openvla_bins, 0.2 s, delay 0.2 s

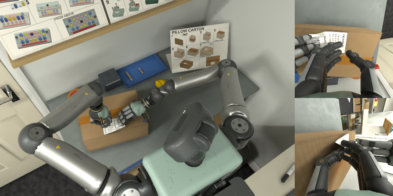R -133 120 1212, -80 58 17, -42 -32 -85, 0, tips 0 -7 144, 23 2 145, 0 7 147, -23 2 145. L -231 125 1181, 0 55 83, -96 23 -16, 10, tips 0 14 145, 23 -13 147, 0 -13 147, -23 -13 146. Camera 1258, 1 -56 -83

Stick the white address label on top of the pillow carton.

128 128 128 128 128 128 0 128 128 128 128 127 128 128 128 128 128 128 128 132 133 138 128 126 129 20 128 128 128 128 128 128 128 128 128 128 128 128
